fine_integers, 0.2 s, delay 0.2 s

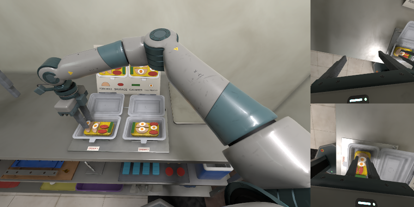R 563 159 894, 0 0 -100, 94 -35 0, 31. L 646 428 1053, 0 0 -100, 0 -100 0, 128. Base. Head -19 44. Camera 134 -24 1348, 68 -24 -69, -32 -95 0
56295,15899,89374,-25800,-17914,35,3060,64550,42799,105267,31413,15,-34,12800,0,0,0,-3302,7616

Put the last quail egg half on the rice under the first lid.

56353,15936,88055,-25798,-17913,25,2854,64549,42832,105247,31424,19,-21,12800,0,2,-2,-3295,7616
